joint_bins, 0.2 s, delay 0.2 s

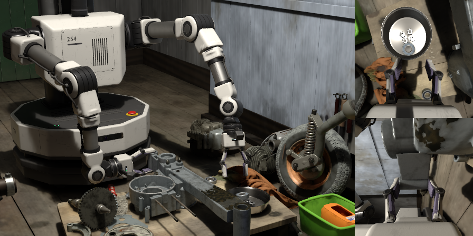R joints 82 -18 82 108 -88 -91, 446 106 161, 0 100 1, 0 1 -100, 61. L joints 105 8 72 35 -16 117, 710 288 171, 35 -14 -92, -38 -93 0, 57. Torso joints 44. Camera 2130 -674 891, -85 45 -30, 47 88 -1

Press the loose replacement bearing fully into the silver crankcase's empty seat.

128 128 128 128 128 128 132 133 135 150 164 128 57 159 128
